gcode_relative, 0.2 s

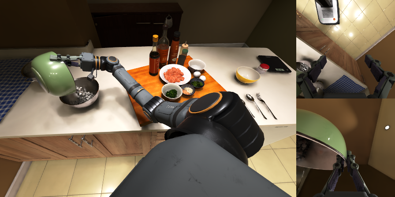R 686 -120 335, 45 83 33, -36 -17 92, 6. L 403 337 379, 0 0 -100, 0 100 0, 106. Camera 107 -55 639, 41 -45 -79, -74 -67 0

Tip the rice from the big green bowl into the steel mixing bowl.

T1 G91 G1 X1.6 Y-12.5 Z-3.1 A3.8 B0.7 C-0.3 S0.4
